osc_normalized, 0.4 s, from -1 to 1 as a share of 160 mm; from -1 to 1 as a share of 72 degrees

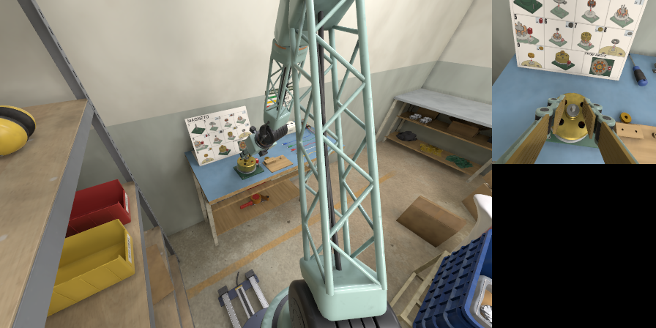R 775 -239 128, 64 0 -77, 0 -100 0, 40. Base. Camera 55 168 744, 67 -37 -64, -49 -87 0

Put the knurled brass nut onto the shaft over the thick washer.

[0.015, -0.070, 0.205, -0.059, -0.025, 0.130, 0.43, 0.000, 0.000, 0.000]
